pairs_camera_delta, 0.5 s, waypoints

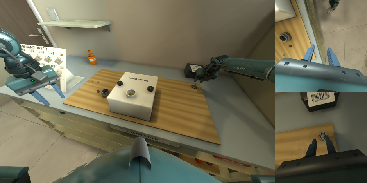R 442 -81 666, 10 33 94, 97 15 -16, 30. L -337 29 369, 0 72 69, -67 51 -54, 43. Base. Head 1 43. Camera 484, 0 -73 -68

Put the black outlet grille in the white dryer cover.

R: position x=+4 y=-1 z=+24 rotation rx=+2.0 ry=+2.2 rz=+1.3 | L: position x=-16 y=+11 z=-9 rotation rx=-0.2 ry=-3.3 rz=-2.5 | base forward=+0 left=+0 turn_left=+0.0
